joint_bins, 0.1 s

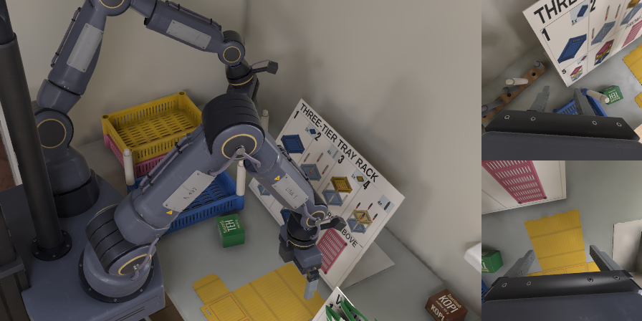R joints 0 33 -23 109 -12 34 -1, 418 -327 107, 0 0 -100, -15 -99 0, 110. L joints -5 41 12 85 -24 44 -17, 578 75 221, 24 -24 -94, -69 -72 0, 48. Torso joints 511. Base. Camera -212 -965 1238, 43 61 -67, 83 -55 4

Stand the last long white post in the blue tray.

128 128 128 128 128 128 128 255 135 135 130 112 130 135 117 110 128 128 128 128
